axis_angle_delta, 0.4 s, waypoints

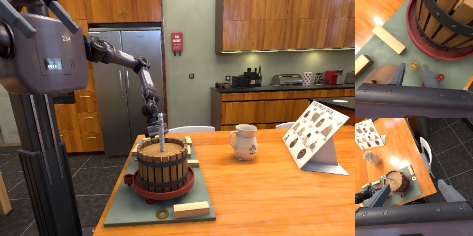R 442 -223 1352, 55 29 -78, 20 -96 -21, 110. L 416 241 882, 41 -23 -89, -48 -87 0, 38. Base. Camera 854 -511 1265, -41 88 -25, 91 41 -3

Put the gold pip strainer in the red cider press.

right position: -0.1 0.0 0.0; rotation: 0.15 -0.97 0.19 0.1
left position: 0.5 -0.7 -5.1; rotation: 0.51 0.67 0.55 1.8
base: 0.0 0.0 0.0
